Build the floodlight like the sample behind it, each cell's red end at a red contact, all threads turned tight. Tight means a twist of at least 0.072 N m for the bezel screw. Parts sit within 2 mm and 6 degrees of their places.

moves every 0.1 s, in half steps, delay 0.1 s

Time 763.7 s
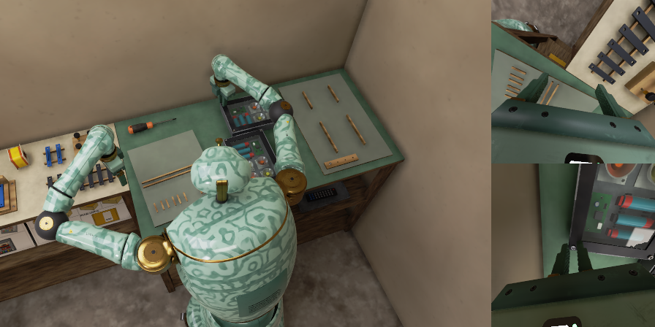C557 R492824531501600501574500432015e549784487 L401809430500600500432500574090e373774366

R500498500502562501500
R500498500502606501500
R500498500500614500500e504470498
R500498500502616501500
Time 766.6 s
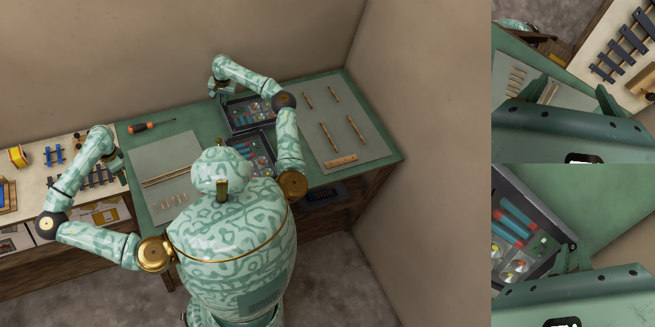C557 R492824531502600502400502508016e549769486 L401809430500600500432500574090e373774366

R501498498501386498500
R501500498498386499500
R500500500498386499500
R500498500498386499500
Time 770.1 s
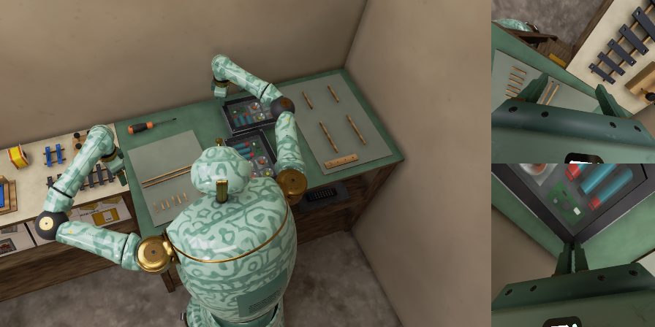C557 R492824531502600502479503402008e550779487 L401809429500600500432500574090e373774366

R502500501502594501500
R502500501502588501500
R502498501502556501500
R502498501500522500500
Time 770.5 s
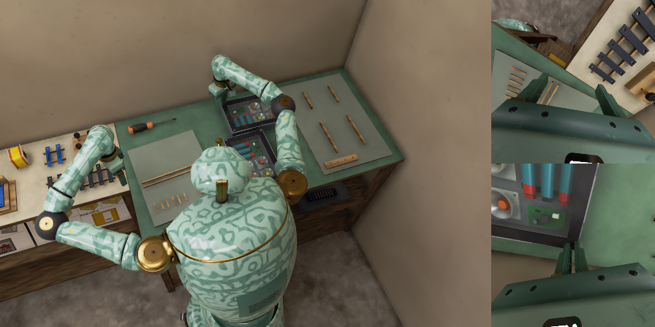C557 R492824531502600502425503434008e550775487 L401809429500600500432500574090e373774366

R502498501500504500500
hold
R502498501503504500500
R502498501503524500500
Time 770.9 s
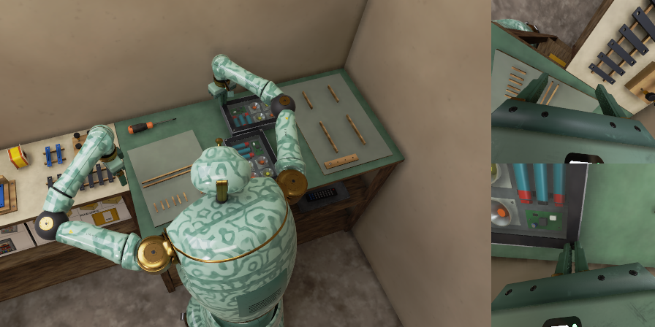C557 R492824531502600502422503438007e550775487 L401809429500600500432500574090e373774366

R502498501502544501500
R503498500500556500500
R501498498500494500500
hold
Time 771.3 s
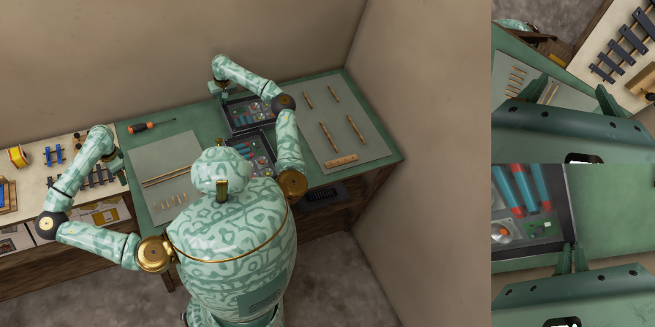C557 R492824531502600502408503462008e550773487 L401809430500600500432500574090e373774366

hold
hold
hold
R501498498500530500500
R501498498500556500510
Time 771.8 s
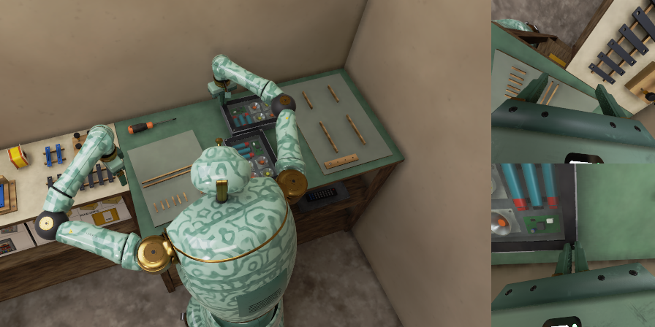C557 R492824531502600502414503449008e550774487 L401809430500600500432500574090e373774366

R500498500500546500500
hold
hold
R503496497
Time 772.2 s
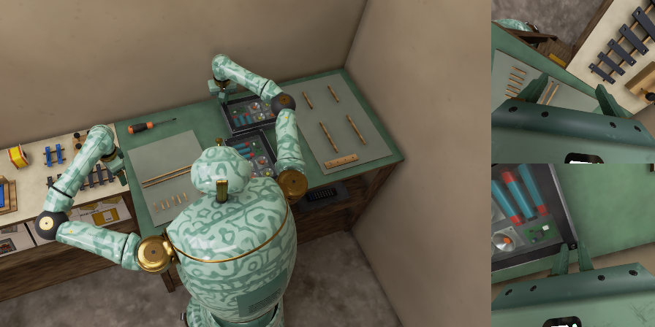C557 R492824531502600502403503474018e549773487 L401809430500600500432500574090e373774366

R510484498
R525470498
R558470497500496500500
R589478495
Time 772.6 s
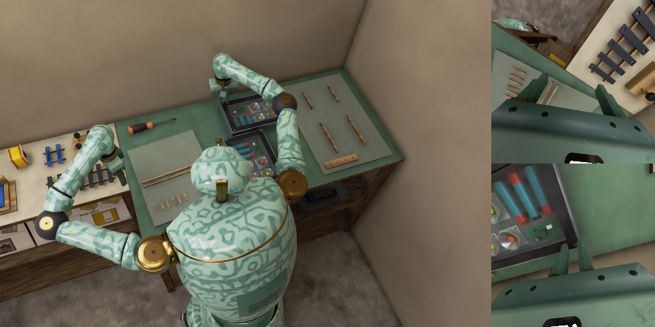C557 R494821531502600502404503474018e552771486 L401809430500600500432500574090e373774366

R614488493500494500500
R628492489500492500500
R635496484499492502500
R635500479497492500500
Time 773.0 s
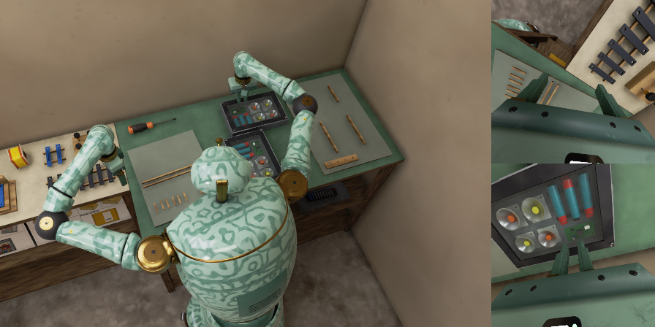C557 R516818530502600502405502469018e572771484 L401809430500600500433500574090e373774366

R633500472498492499500
R629500463498492499500
R626500452498492499500
R623500443498492499500
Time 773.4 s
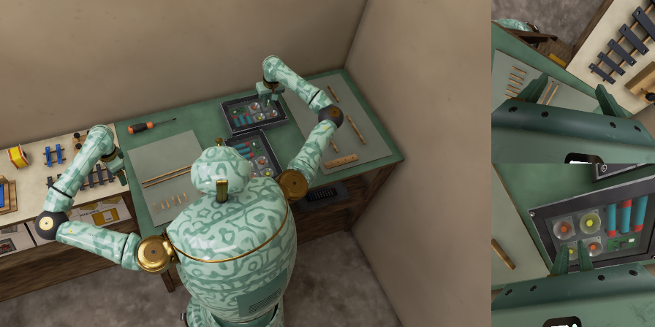C557 R543818525501600502407502464018e595775474 L401809430500600500432500574090e373774366

R618500430498492499500
R609500420498492499500
R600500409498492499500
R593500401497492500500
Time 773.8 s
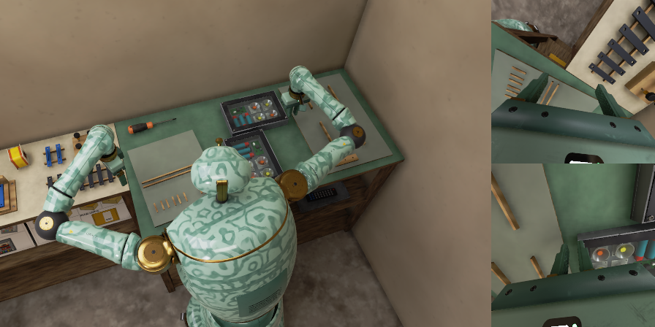C557 R568818512501600502409502459018e614782458 L401809430500600500432500574090e373774366

R586500394497492500500
R580500389497492497500e545524386
R572502385497492497500e540500371
R568504384498494499500e532486356
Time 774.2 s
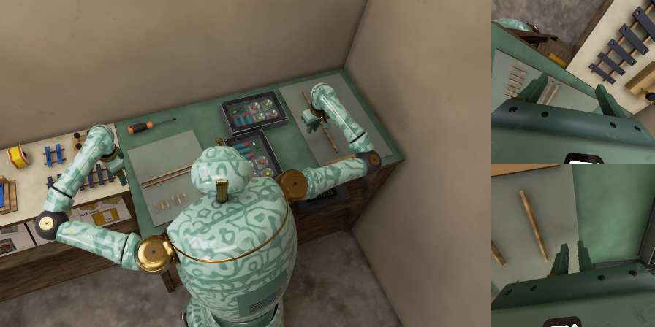C557 R586818491501600502411502454018e626790436 L401809430500600500432500574090e373774366

R559512392498494499500e517482361
R549518403497494500500e505488372
R538522425e495492401
R526520448497498500500e493494428
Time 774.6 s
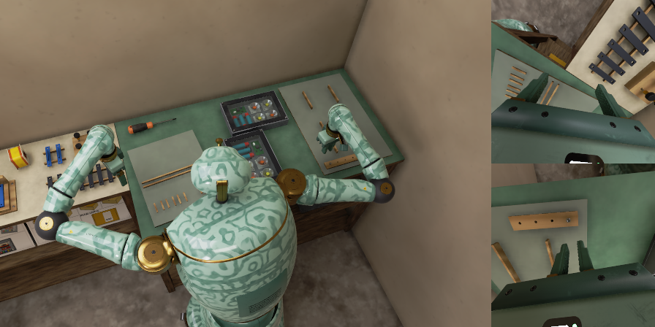C557 R599821469501600501413502450018e631788407 L401808429500600500432500574090e373774366

R512512474498498499500e496496462
hold
hold
hold
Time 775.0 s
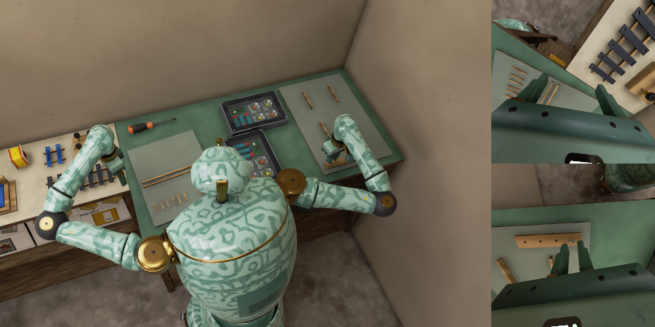C557 R603823462502600501414502449018e630788397 L401809429500600500432500574090e373774366

R503518500
R506534500499500502500
R504532498
R501522498
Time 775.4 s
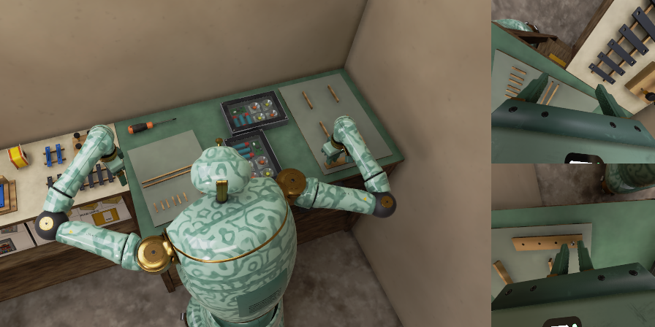C557 R603827462501600500414501449018e630790397 L401809430500600500433500574090e373774366

R500510500
hold
hold
R501500498500500500483
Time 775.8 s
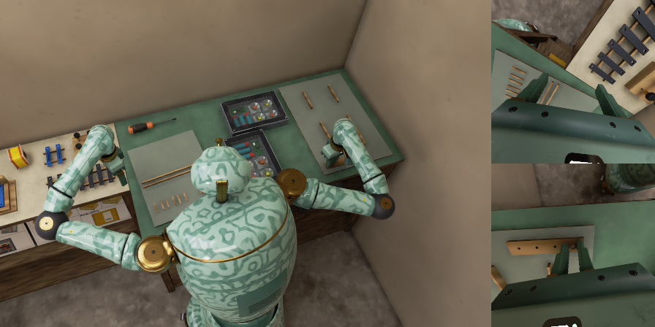C557 R603830462501600500414501449018e630792396 L401809430500600500432500574090e373774366

hold
hold
hold
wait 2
R500474500e502486507
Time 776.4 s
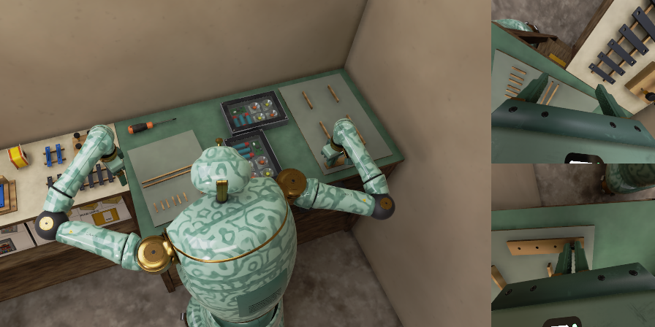C557 R603830462501600500414501449008e630792396 L401809430500600500432500574090e373774366

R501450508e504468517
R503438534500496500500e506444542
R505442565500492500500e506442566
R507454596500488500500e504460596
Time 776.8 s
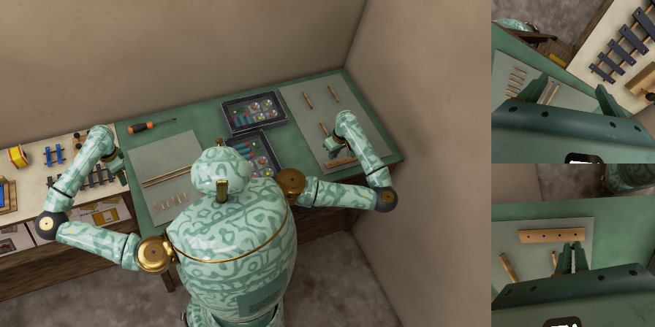C557 R604820467501600499415501447008e631786400 L401808429500600500432500574090e373774366

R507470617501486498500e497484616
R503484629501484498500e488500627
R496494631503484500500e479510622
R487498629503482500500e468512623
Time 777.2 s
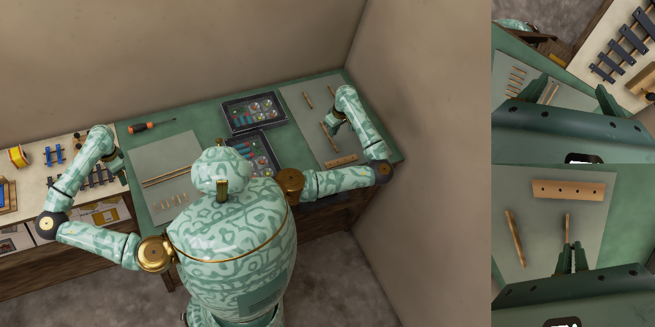C557 R604815491501600498421500439008e630780423 L401809430500600500432500574090e373774366

R477498628503482500500e457512621
R460498624504482498500e444512620
R445500619503482497500e432514616
R429500607501480498500e426508608
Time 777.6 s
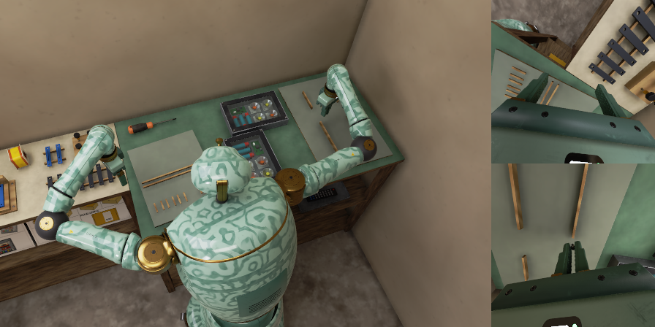C557 R597815517501600499429500429008e621782448 L401809430500600500432500574090e373774366

R415498598503480500500
R403496588504482498500
R394500577503482500500
R387500567503482500500
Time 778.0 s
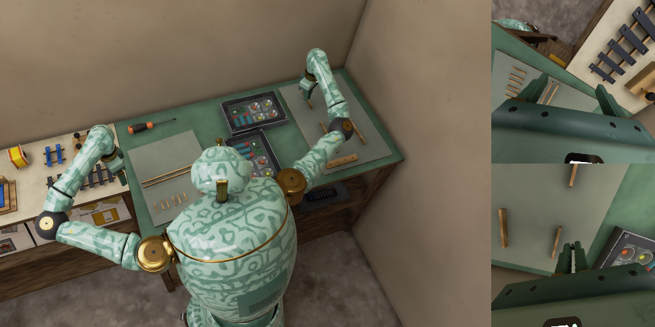C557 R579815536501600499439500421008e603784469 L401809430500600500432500574090e373774366

R385502560503484500500
R393508550501486498500
R404516541501486498500
R426518531503490500500
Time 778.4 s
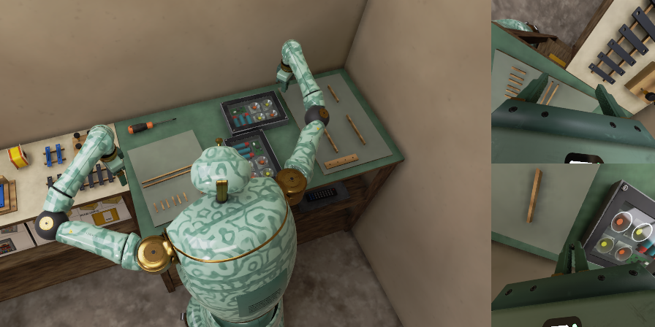C557 R556817547501600499449500414008e582783482 L401809430500600500432500574090e373774366

R448514521503494500500
R474506509
R492500503
R500498500
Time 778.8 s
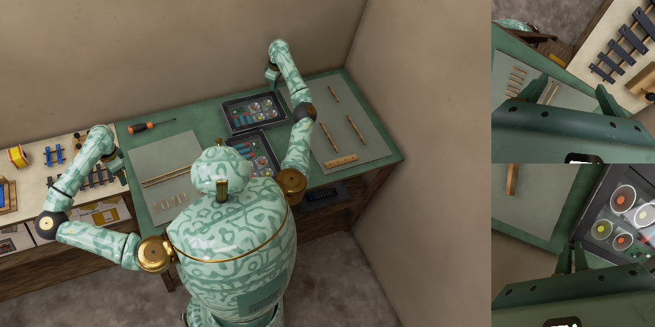C557 R546819551502600500452501412008e571784485 L401809430500600500433500574090e373774366

hold
hold
R503502497500498500500
R503508497
R503510497
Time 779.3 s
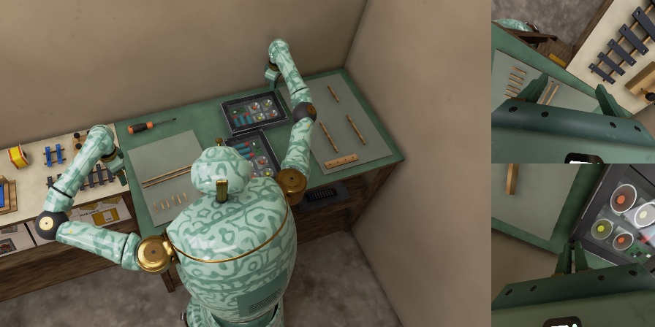C557 R546820551501600500452501412008e571784485 L401809430500600500432500574090e373774366

R503508500
R501504498
R500502497
hold
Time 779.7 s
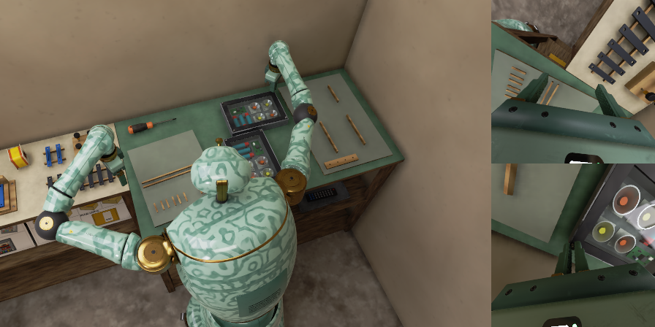C557 R547822551501600500453501412008e572785485 L401809430500600500432500574090e373774366

R500500494
R500502497
hold
R502502501
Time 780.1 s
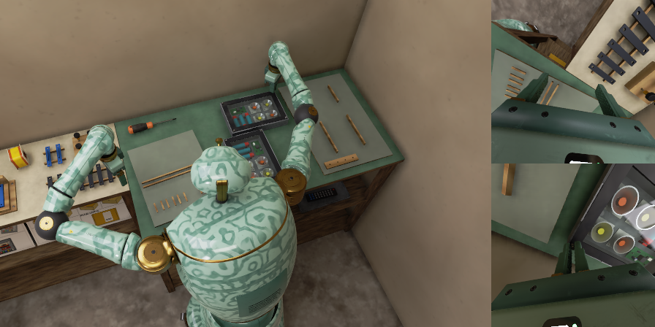C557 R547822550501600500453501412008e573785485 L401809430500600500432500574090e373774366

R501506498
R501510498
R501514498
R500500500
